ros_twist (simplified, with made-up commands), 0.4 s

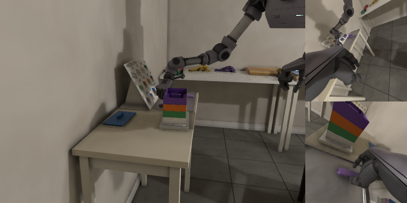R 553 -376 38, 3 4 -100, 82 56 5, 16, tips 15 25 124, 22 68 125, 5 44 74, -11 40 66, -27 37 59. L 292 210 221, 0 -4 -100, -8 100 -4, 21, tips 15 -29 124, 22 -65 125, 5 -65 125, -11 -40 66, -27 -37 60. Base. Camera 1247 827 455, -43 -86 -29, -89 45 0

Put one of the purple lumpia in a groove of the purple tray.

right_twist: {linear: {x: 0.000, y: -0.001, z: -0.030}, angular: {x: 0.00, y: 0.00, z: 0.00}}
right_gripper: {position: 0.015}
right_thumb: {thumb_x: 0.000, thumb_y: 0.000, thumb_z: 0.000}
right_index: {index_x: 0.000, index_y: 0.000, index_z: 0.000}
right_middle: {middle_x: 0.000, middle_y: 0.000, middle_z: 0.000}
right_ring: {ring_x: 0.000, ring_y: 0.000, ring_z: 0.000}
right_little: {little_x: 0.000, little_y: 0.000, little_z: 0.000}
left_twist: {linear: {x: 0.000, y: 0.000, z: 0.000}, angular: {x: 0.00, y: 0.00, z: 0.00}}
left_gripper: {position: 0.021}
left_thumb: {thumb_x: 0.000, thumb_y: 0.000, thumb_z: 0.000}
left_index: {index_x: 0.000, index_y: 0.000, index_z: 0.000}
left_middle: {middle_x: 0.000, middle_y: 0.000, middle_z: 0.000}
left_ring: {ring_x: 0.000, ring_y: 0.000, ring_z: 0.000}
left_little: {little_x: 0.000, little_y: 0.000, little_z: 0.000}
cmd_vel: {linear: {x: 0.000, y: 0.000}, angular: {z: 0.000}}
